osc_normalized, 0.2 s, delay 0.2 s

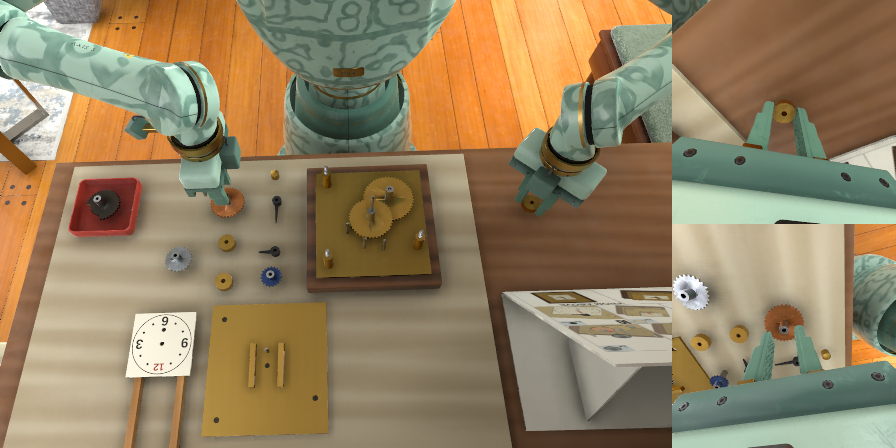R 440 -205 68, 0 -1 -100, -100 0 0, 26. L 461 280 38, 1 0 -100, 68 73 1, 26. Base. Camera 818 -18 706, -44 -2 -90, 2 100 -3

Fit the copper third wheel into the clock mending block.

[-0.002, -0.003, -0.066, 0.000, 0.000, 0.000, 0.53, 0.000, 0.000, 0.000, 0.000, 0.000, 0.000, 1.00, 0.000, 0.000, 0.000]
